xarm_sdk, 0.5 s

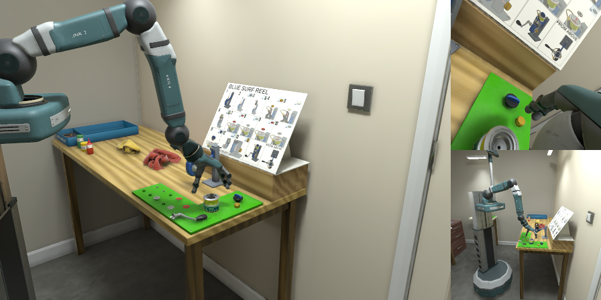R 575 126 897, 0 0 -100, 98 21 0, 96, tips 15 -12 123, 24 106 124, 7 106 125. Base. Camera 419 -990 1391, 17 94 -30, 98 -18 0
arm.set_servo_cartesian([574.7, 125.6, 897.1, 180.0, -0.1, 101.9])
arm.set_gripper_position(850)
arm.move_thumb(15.4, -12.4, 123.0)
arm.move_index(23.7, 106.3, 124.0)
arm.move_middle(6.6, 106.4, 125.3)
base.move(0.0, 0.0, 0.0)

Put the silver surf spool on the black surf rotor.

arm.set_servo_cartesian([577.1, 133.7, 870.1, 180.1, -0.1, 102.7])
arm.set_gripper_position(665)
arm.move_thumb(15.5, 1.6, 124.4)
arm.move_index(23.7, 90.3, 125.0)
arm.move_middle(6.6, 93.8, 125.3)
